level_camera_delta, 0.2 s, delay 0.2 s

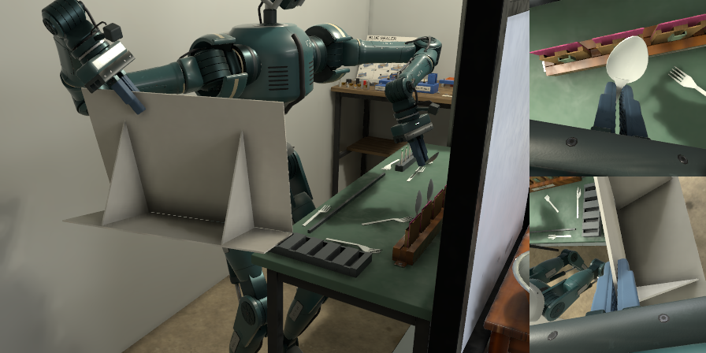R -247 231 1037, 58 81 3, -31 26 -91, 3. L 438 484 1431, 34 91 -23, -82 16 -55, 6. Base. Camera 623, 0 34 94, 100 1 0

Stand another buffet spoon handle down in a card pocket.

R500499500500500499497 L476484437478473495494 B500500500
